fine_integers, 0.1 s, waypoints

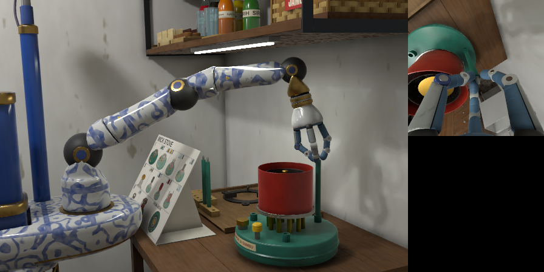R 655 -319 249, 18 -19 -96, 46 -85 26, 13, tips 0 -10 143, 13 10 146, -15 4 145. Base. Camera -107 -1376 500, 37 92 -14, 93 -38 -3
65549,-31924,24918,28073,7265,1891,1285,0,-1032,14290,1349,1016,14570,-1549,430,14492,0,0,0

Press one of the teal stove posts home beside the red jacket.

65589,-32104,27621,28079,7262,1902,1103,0,-920,14181,1378,1025,14563,-1542,324,14490,33,50,2
